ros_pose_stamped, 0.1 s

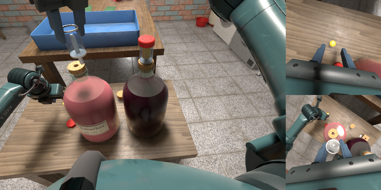R 444 27 1031, 28 19 -94, 55 -83 -1, 36. L 612 198 684, 37 -10 -92, -25 -97 0, 47. Base. Camera 104 -25 1165, 64 -21 -74, -32 -95 0
right_pose: {position: {x: 0.4442, y: 0.0273, z: 1.0306}, orientation: {x: -0.943, y: -0.283, z: -0.166, w: 0.053}}
right_gripper: {position: 0.0365}
left_pose: {position: {x: 0.6123, y: 0.1981, z: 0.6838}, orientation: {x: 0.972, y: -0.124, z: 0.195, w: 0.025}}
left_gripper: {position: 0.0473}
base: {forward: 0.0000, left: 0.0000, turn_left: 0.000}

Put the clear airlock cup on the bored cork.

right_pose: {position: {x: 0.4549, y: 0.0343, z: 1.0296}, orientation: {x: -0.943, y: -0.283, z: -0.166, w: 0.053}}
right_gripper: {position: 0.0000}
left_pose: {position: {x: 0.6123, y: 0.1982, z: 0.6838}, orientation: {x: 0.972, y: -0.124, z: 0.195, w: 0.025}}
base: {forward: 0.0000, left: 0.0001, turn_left: 0.000}
